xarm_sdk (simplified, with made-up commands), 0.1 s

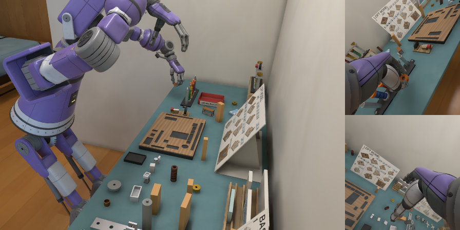R 462 -26 1304, 0 0 -100, 100 0 0, 96, tips 15 -12 123, 21 106 124, 4 106 125, -13 107 122. L 343 619 906, 0 0 -100, -88 47 0, 18, tips 15 -31 124, 23 -65 125, 5 -64 125, -10 -43 56. Base. Camera 721 -963 1552, -21 86 -47, 96 27 6
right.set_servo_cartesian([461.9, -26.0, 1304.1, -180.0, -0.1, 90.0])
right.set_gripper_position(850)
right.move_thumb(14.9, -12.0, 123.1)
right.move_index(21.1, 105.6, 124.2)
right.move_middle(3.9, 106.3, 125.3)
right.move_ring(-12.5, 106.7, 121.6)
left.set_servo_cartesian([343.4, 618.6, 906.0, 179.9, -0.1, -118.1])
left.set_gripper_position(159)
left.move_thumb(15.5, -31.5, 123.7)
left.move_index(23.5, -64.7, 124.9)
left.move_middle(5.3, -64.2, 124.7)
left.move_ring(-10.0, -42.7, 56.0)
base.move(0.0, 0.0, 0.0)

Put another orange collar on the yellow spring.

right.set_servo_cartesian([461.9, -25.9, 1304.0, -180.0, -0.1, 90.0])
left.set_servo_cartesian([384.5, 640.5, 930.8, 179.9, -0.1, -104.8])
left.set_gripper_position(24)
left.move_thumb(18.3, -59.6, 112.2)
left.move_index(21.0, -49.4, 119.7)
left.move_middle(5.4, -50.7, 119.2)
left.move_ring(-9.9, -42.6, 56.0)
base.move(0.0, 0.1, 0.0)
